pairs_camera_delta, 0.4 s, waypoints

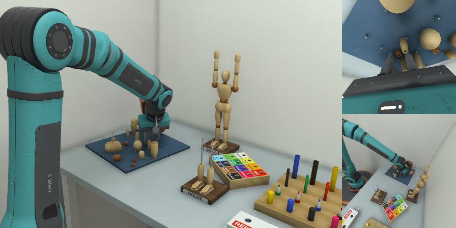R -76 101 1320, -13 75 65, -95 10 -31, 30. Camera 577, 2 -94 -34

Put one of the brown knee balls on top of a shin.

position x=+0 y=+0 z=+0 rotation rx=+0.2 ry=+0.2 rz=+0.5 grip=-30
